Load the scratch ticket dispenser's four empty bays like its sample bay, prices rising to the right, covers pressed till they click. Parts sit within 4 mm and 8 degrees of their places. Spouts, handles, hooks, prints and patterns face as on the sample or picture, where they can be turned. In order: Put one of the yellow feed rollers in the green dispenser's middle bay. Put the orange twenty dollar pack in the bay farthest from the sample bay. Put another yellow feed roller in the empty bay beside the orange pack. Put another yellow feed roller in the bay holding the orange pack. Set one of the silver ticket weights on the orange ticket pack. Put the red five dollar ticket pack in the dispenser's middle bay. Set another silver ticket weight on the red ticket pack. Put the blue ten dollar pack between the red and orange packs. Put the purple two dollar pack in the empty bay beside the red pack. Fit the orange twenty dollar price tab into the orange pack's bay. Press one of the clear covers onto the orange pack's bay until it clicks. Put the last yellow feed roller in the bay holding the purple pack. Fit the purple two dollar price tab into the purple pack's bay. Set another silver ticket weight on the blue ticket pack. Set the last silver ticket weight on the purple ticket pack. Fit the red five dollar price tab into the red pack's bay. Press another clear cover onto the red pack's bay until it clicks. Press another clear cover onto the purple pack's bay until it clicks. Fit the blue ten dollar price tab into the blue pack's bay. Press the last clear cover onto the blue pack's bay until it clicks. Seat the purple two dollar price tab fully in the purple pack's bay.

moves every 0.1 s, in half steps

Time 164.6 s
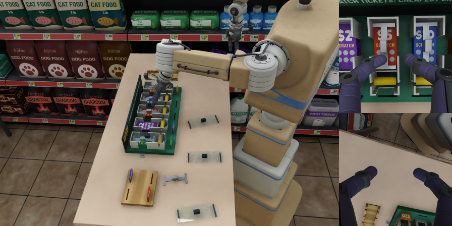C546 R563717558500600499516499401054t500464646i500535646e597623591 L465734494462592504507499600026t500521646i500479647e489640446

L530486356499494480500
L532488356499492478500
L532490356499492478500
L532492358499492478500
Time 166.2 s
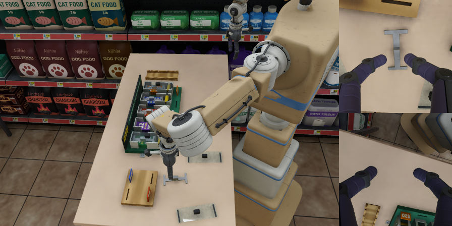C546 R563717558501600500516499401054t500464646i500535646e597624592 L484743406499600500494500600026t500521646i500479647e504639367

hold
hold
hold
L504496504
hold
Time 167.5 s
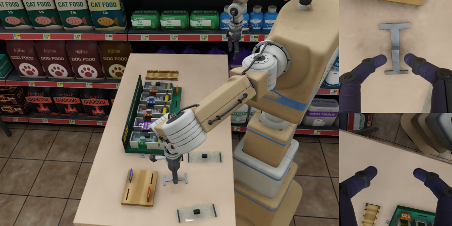C546 R563717558500600500516499401054t500464646i500535646e597624591 L489752407501600500493500600026t500521646i500479647e500643372

L504518500
hold
hold
hold
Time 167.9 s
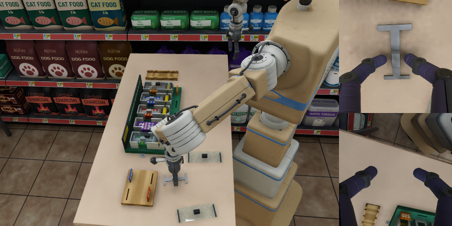C546 R563716558500600500516500401054t500464646i500535646e597624591 L489756406500600500493500600026t500521646i500479647e500644372

Lt500496500i500505500
hold
Lt500496500i500505500
Lt500496500i500505500
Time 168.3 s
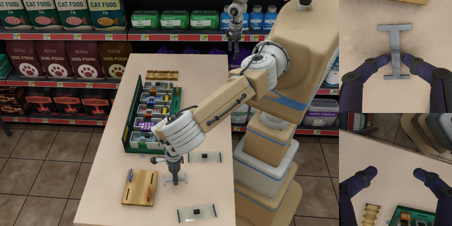C546 R563717558501600500516499401054t500464646i500535646e597624591 L489756407500600500493500600018t500517646i500483647e500644372

Lt500496500i500505500
Lt500496500i500505500
Lt500496500i500505500
Lt500497499i500506498
Lt500489495i500517492
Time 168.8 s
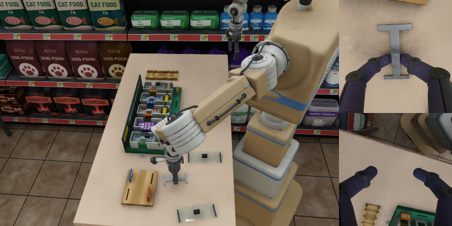C546 R563717558501600500516499401054t500464646i500535646e597624591 L489756407500600500493500600010t500514646i500487647e500644372

Lt500482490i500528484
L502486502t500480489i500530482
L502464502t500480490i500530483
L495440516
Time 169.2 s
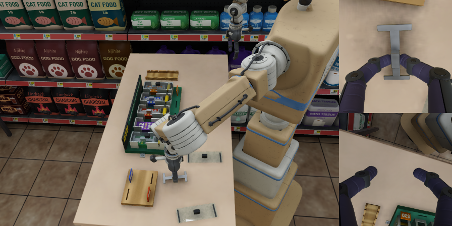C546 R563717558501600500516499401054t500464646i500535646e597624591 L489752407500600500493500600007t500512645i500489646e501643371

L483422545500502498500
L466420574498506498500
L453430595498508500500
L450446605498508500500
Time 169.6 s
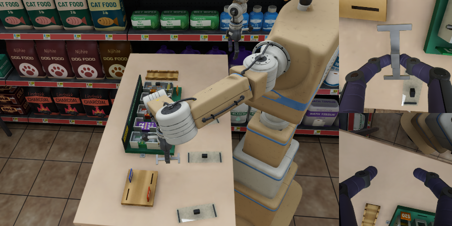C546 R563717558501600500516499401054t500464646i500535646e597624591 L481737422501600500497500600007t500512645i500489646e496640377

L448454611500510500500
L448464613500510500500
L448476611500510500500e459488617
L446486615500510500500
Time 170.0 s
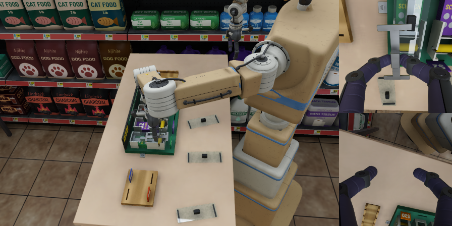C546 R563717558501600500516500401054t500464646i500535646e597624591 L471732443502600499503501600007t500512645i500489646e486638399

L444492613500508502500
L448502611500508502500
L454512601500506502500
L465522580500504502500
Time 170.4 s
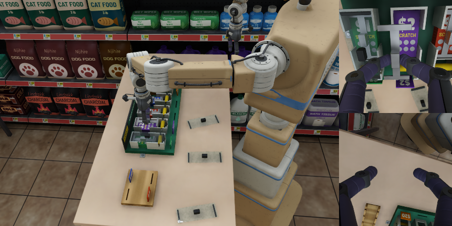C546 R563717558500600500516500401054t500464646i500535646e597623591 L458733468502600499509501600007t500512645i500489646e483639425

L479532545
L493530512
L500516500
hold
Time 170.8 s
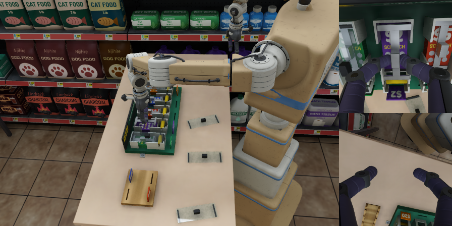C546 R563717558500600500516500401054t500464646i500535646e597623591 L456739472501600499509501600007t500512645i500489646e485643434

hold
hold
hold
hold
L504496496
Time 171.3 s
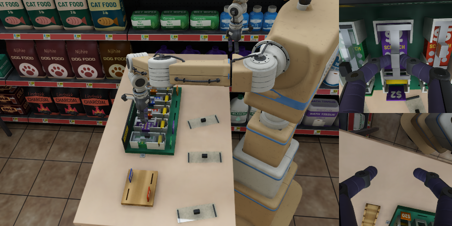C546 R563717558500600499516499401054t500464646i500535646e597623591 L456739472501600499509501600007t500512645i500489646e485643434

hold
hold
hold
L504498498
L506500498500502502500
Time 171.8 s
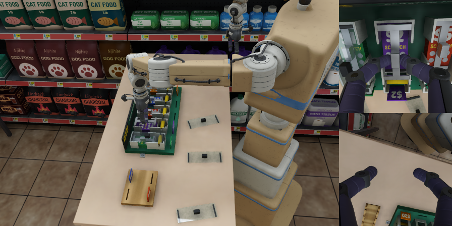C546 R563717558500600500516499401054t500464646i500535646e597623591 L456739471501600499509501600007t500512645i500489646e485643434

L506504498500502504500
L506506498
L504508500
L504508500
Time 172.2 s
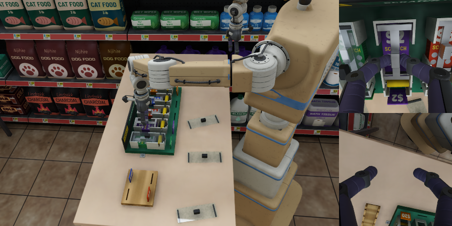C546 R563717558500600500516499401054t500464646i500535646e597623591 L456741471499600499510501600007t500512645i500489646e485644433

L504508500
L504508498
L504508498
L504508498
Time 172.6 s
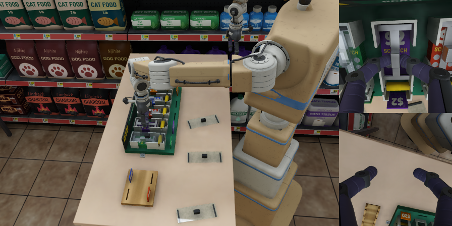C546 R563717558500600500516499401054t500464646i500535646e597623591 L456743471499600499510501600007t500512645i500489646e486646434

L504508500
L504508500
L502506500
L502504498
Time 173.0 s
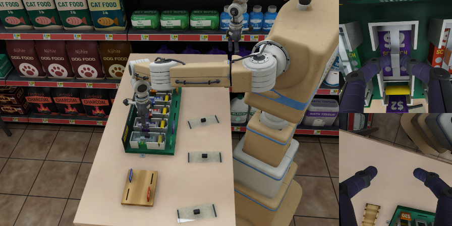C546 R563717558500600500516499401054t500464646i500535646e597623591 L456745471499600499510501600007t500512645i500489646e486648435

L504500498
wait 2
Lt500485493i500525487
Lt500494498i500510496
Lt500501500i500499500
Lt500503500i500497500
Lt500505500i500495500
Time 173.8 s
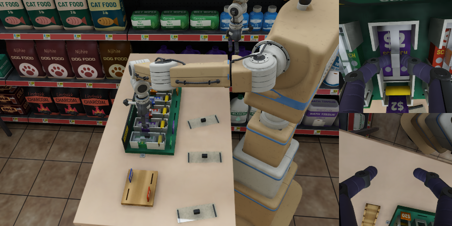C546 R563717558500600500516499401054t500464646i500535646e597623591 L456746471499600499510501600011t500514645i500487646e486648435

Lt500507500i500493500
hold
Lt500503500
L504494500
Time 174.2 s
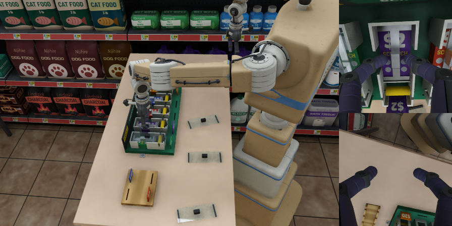C546 R563717558500600500516499401054t500464646i500535646e597623591 L456746471499600499510501600024t500521646i500480647e486648435

L504488500
L504478498
L504456492
L505434480500498500500
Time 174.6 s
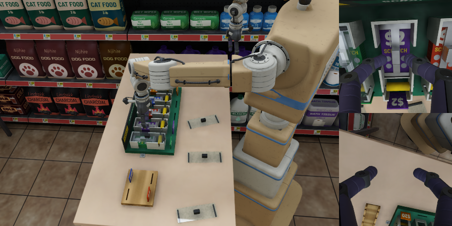C546 R563717558500600499516499401054t500464646i500535646e597623591 L456742471499600499510501600024t500521646i500480647e485645433

L509436441500482500500
L510452401500462500500
L513474375500444498500
L513490369500434498500
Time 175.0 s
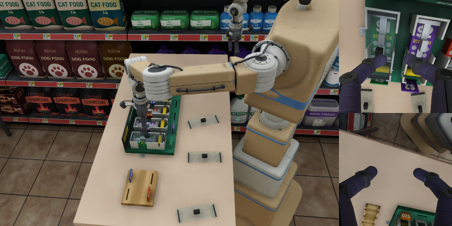C546 R563717558500600499516499401054t500464646i500535646e597623591 L458732454499600499486501599024t500521646i500480647e483639412

L512500367500424500500
L513502369500418500500
L515504369500416500500
L515506369500414500500
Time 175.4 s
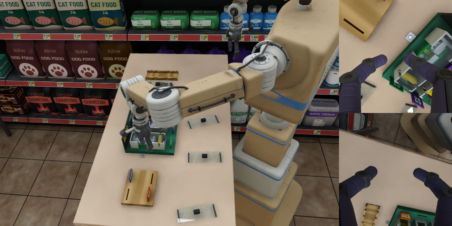C546 R563717558500600500516499401054t500464646i500535646e597624591 L459733430499600499442500581024t500521646i500480647e489640389

L513508369500416500500
L513508373500422500500
L513508375500432500500
L511506385500444500500
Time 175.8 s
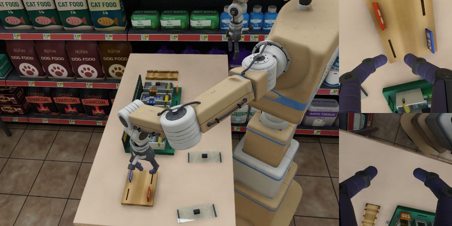C546 R563717558500600500516499401054t500464646i500535646e597624592 L462735400500600500405500530025t500521646i500480647e500640371

L511504409500462500500
L508502437500476500500
L504498470500490500500
hold
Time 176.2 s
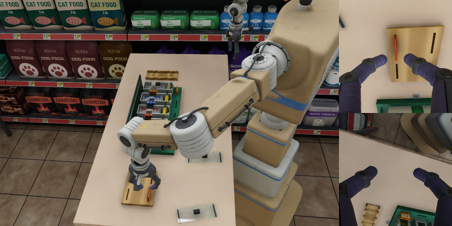C546 R563717558500600500516499401054t500464646i500535646e597624592 L463736385500600500400500510025t500521646i500480647e505639366

hold
L504498502
hold
L504498500t500497500i500504500
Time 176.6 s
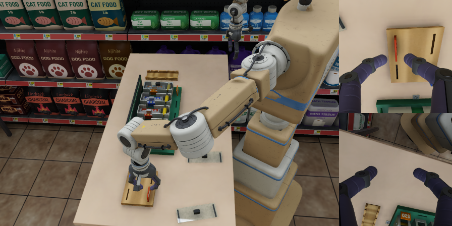C546 R563717558501600500516499401054t500464646i500535646e597624592 L463736385500600500401500510025t500521646i500480647e505639366

L504514506t500496500
L505532512i500504500
L503544510500498502500t500497499i500507498
L502544506t500499501i500501500
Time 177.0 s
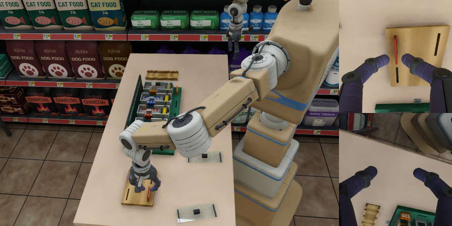C546 R563717558500600500516499401054t500464646i500535646e597624592 L463743387500600500400500510016t500517645i500484646e503641368

L502540502t500496499i500507498
L504532502t500500501i500498501
L504516500
hold
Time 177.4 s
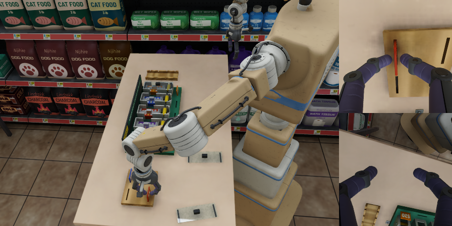C546 R563717558500600500516499401054t500464646i500535646e597624592 L463750387500600500400500509011t500515645i500487646e502644370

L502496500
hold
Lt500495500i500505500
hold
Lt500495500
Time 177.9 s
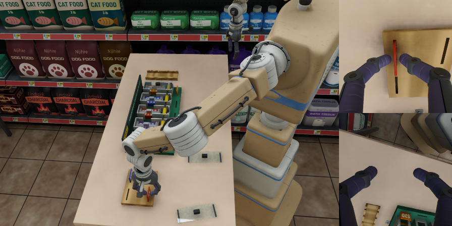C546 R563717558501600500516499401054t500464646i500535646e597624592 L463750387500600500400500509009t500513646i500487647e502644370

Lt500495500i500505500
Lt500495500i500505500
Lt500495500i500505500
Lt500498499i500504499
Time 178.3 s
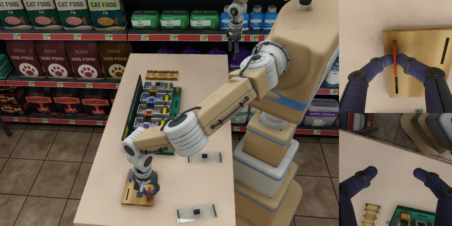C546 R563717558501600500516499401054t500464646i500535646e597624592 L463750387500600500400500509001t500508647i500491647e502644370

Lt500492496i500513494
Lt500487492i500521488
Lt500484491i500523486
L504494502t500484492i500523487
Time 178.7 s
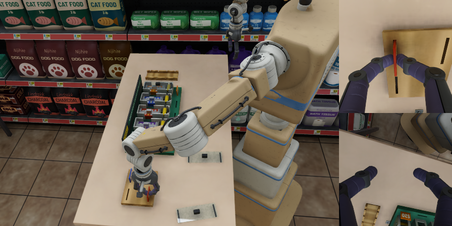C546 R563717558501600500516499401054t500464646i500535646e597624592 L463750387500600500400500509000t500507645i500492646e502644370

L504474502498500500500
L504450508
L512434543
L523434583
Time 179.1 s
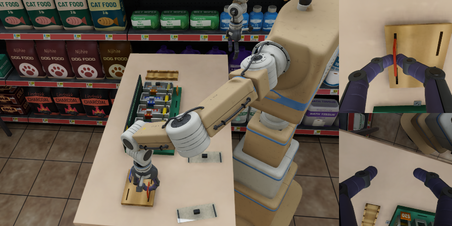C546 R563716558501600500516500401054t500464646i500535646e597624592 L464742390499600500400499509000t500507645i500493646e503641368

L530446612e472488528
L533460628
L533470630
L536476632
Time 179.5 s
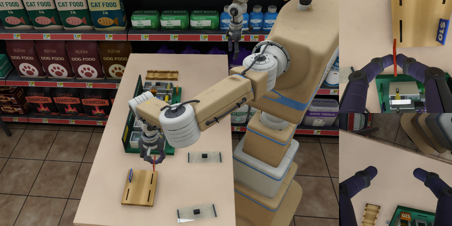C546 R563717558501600500516499401054t500464646i500535646e597624592 L470733415499600499400499509000t500507645i500493646e497640376

L536480632
L538482636e448496605
L538488634e454492615
L538492636e461486628
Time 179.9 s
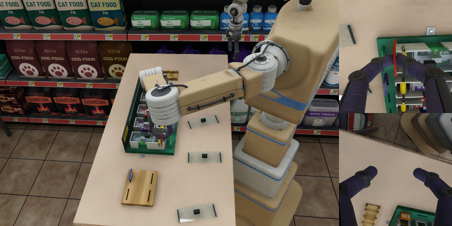C546 R563716558501600500516500401054t500464646i500535646e597623591 L476731439499600499400499510000t500507645i500493646e487639396

L538498632e473490632
L536498632e486498633
L536498634e500502632
L535504630e512496636
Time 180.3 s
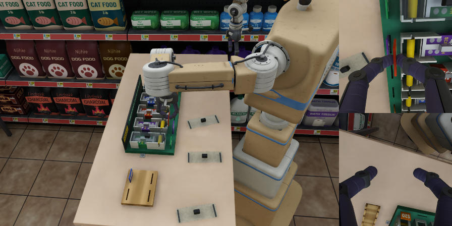C546 R563717558500600500516500401054t500464646i500535646e597624591 L483731470500600499400500509000t500507645i500493646e483638423

L532530612e523512619
L525558593
L517568553502502500500
L507558520
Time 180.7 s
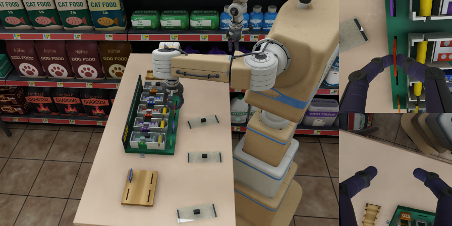C546 R563717558500600500516499401054t500464646i500535646e597623591 L488739489500600498400500509000t500507645i500493646e488643444

L502532500
hold
hold
hold
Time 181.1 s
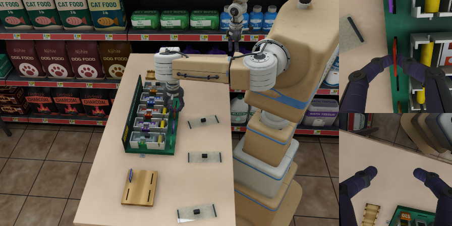C546 R563717558500600500516499401054t500464646i500535646e597623591 L489745490500600499401500510000t500507645i500493646e489646445

L502498498
hold
hold
L500498498
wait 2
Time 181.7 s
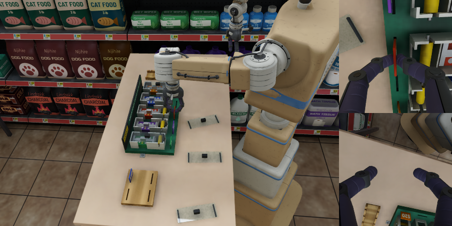C546 R563717558500600499516499401054t500464646i500535646e597623591 L488745490500600499401500510000t500507645i500493646e489647444

hold
L502498498
L500500498500498496500
L500504496
L502506498
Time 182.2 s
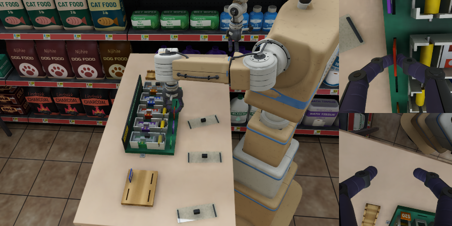C546 R563717558500600499516499401054t500464646i500535646e597623591 L488746489502600499400502509000t500507645i500493646e489647444

L502508498
L502508498
L502508498
L502508498
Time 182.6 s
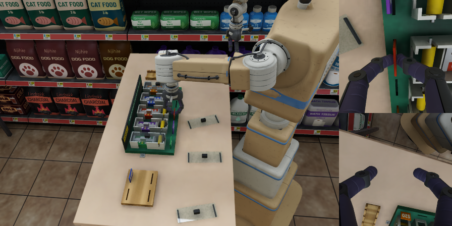C546 R563717558500600499516499401054t500464646i500535646e597623591 L488748489502600499400502509000t500507645i500493646e489648445

L502508498
hold
hold
Lt500487494i500520490
Lt500495498i500509497
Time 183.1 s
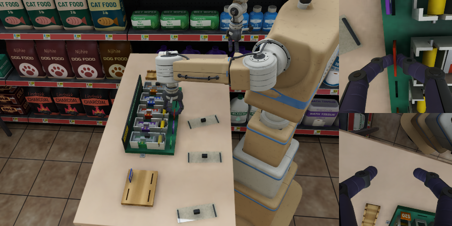C546 R563717558500600499516499401054t500464646i500535646e597623591 L488749489502600499400502509000t500507645i500492646e490649445

Lt500501500i500499500
Lt500503500i500497500
Lt500505500i500496500
Lt500510500i500491500
Lt500509500
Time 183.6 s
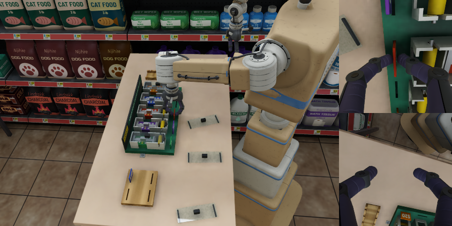C546 R563717558500600499516499401054t500464646i500535646e597623591 L488750489502600499400502509008t500513646i500488646e490649445

L504496498t500506500
hold
Li500499500
hold
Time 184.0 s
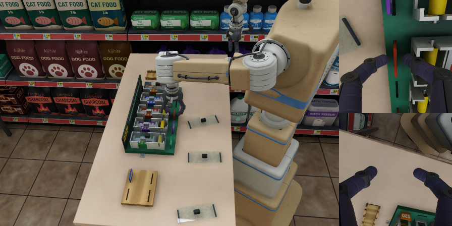C546 R563717558500600499516499401054t500464646i500535646e597623591 L488749489502600499400502509020t500519646i500482647e490649445

L502490500
L502480498
L504454498500502500500
L510428495500506500500
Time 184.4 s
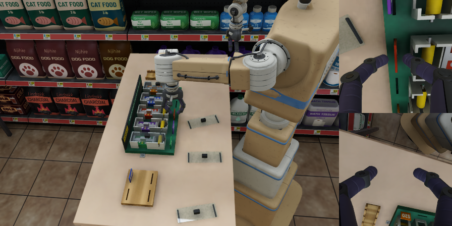C546 R563717558500600499516499401054t500464646i500535646e597623591 L488745489502600499400502510020t500519646i500482647e489647444

L537436490498536504500
L569466482496574508500
L583494479495596510500
L581504479493602510500
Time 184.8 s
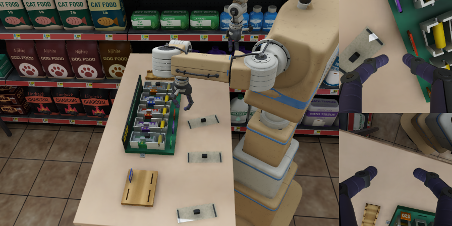C546 R563717558500600499516499401054t500464646i500535646e597623591 L497737487497600499410498543020t500519646i500482647e488641444

L577508480491602511500
L575510480489596511500
L569508482490578509500
L557506485492554506500
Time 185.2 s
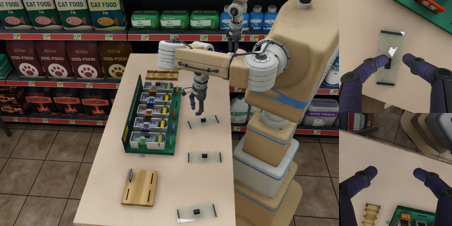C546 R563717558500600499516499401054t500464646i500535646e597623591 L514739483487599497465498594020t500519646i500482647e493641454

L535504490494528502500
hold
hold
hold
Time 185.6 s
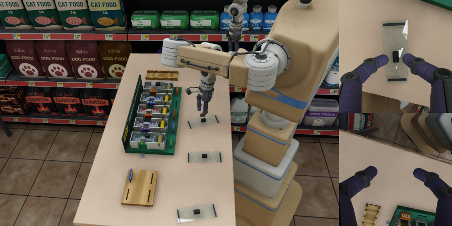C546 R563717558500600499516499401054t500464646i500535646e597623591 L518740482485599497477500597020t500519646i500482647e495642457

L512516499t500503500i500497500
L524534503
L522546503500498502500t500502500i500498500
L514548501
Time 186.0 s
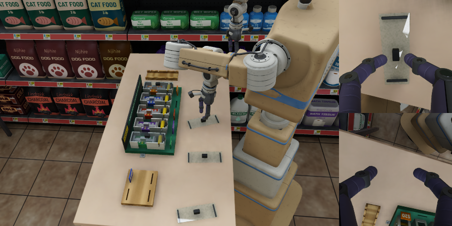C546 R563717558500600499516499401054t500464646i500535646e597623591 L522746482485599496476500597025t500521646i500480647e497648460

L508544500
L504536498
L502520498
hold
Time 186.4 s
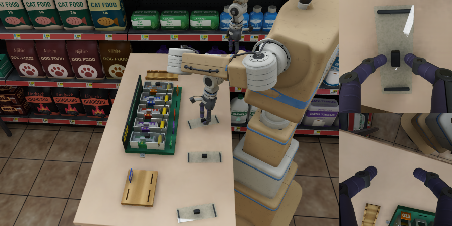C546 R563717558500600499516499401054t500464646i500535646e597623591 L522754483485599496476500597025t500521646i500480647e499654460

hold
hold
Lt500496500i500505500
hold
Lt500496500i500505500
